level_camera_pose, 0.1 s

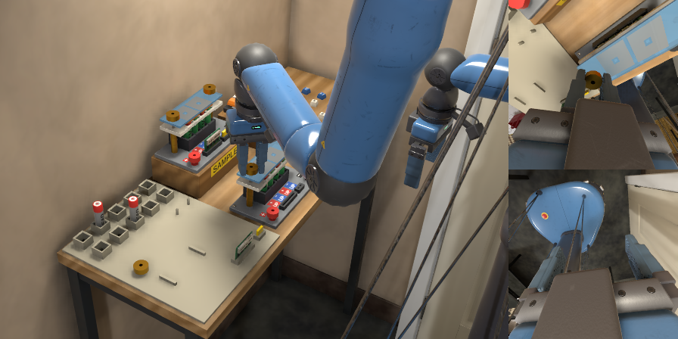R 363 777 1066, 0 100 0, 58 0 82, 94. L 19 767 1045, 0 100 1, 97 0 23, 25. Base. Camera 876, 2 60 80, 100 -3 0
R591694517500600500558500582094 L505692511500600501597500523025 B500500500

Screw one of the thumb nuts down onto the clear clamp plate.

L505692511499600501597501476022
